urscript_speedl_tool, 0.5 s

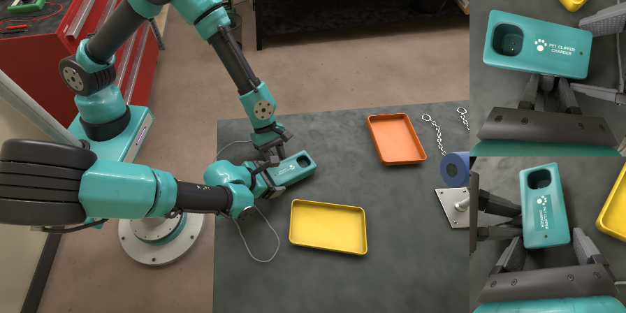R 32 707 343, 66 68 32, 44 0 -90, 82. L 53 713 417, 27 79 -55, -90 0 -43, 32. Camera 735, -9 85 52, 99 11 0

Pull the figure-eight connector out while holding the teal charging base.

speedl(in_tool([0.000, 0.000, 0.000, -0.01, 0.00, -0.01]), a=5) # right
rq_move(141) # right
speedl(in_tool([0.000, 0.000, 0.000, 0.00, 0.00, 0.00]), a=5) # left
rq_move(255) # left
